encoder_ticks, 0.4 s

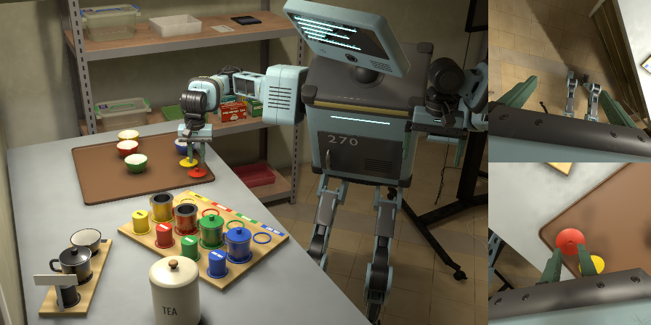R joints -45 47 81 136 84 -96 -16, 183 -526 829, 0 0 -100, 33 -95 0, 28. L joints 149 48 -82 118 -60 105 -104, 391 203 1058, 0 0 -100, 0 -100 0, 110. Torso joints 325. Base. Camera 1640 151 1654, -84 -29 -46, -33 94 0
1536,2579,2966,3601,3003,953,1871,28,3744,2595,1120,3395,1365,3245,862,110,325,0,0,2048

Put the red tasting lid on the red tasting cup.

1534,2568,2966,3600,2999,954,1860,29,3744,2595,1120,3395,1365,3245,862,110,325,0,0,2048
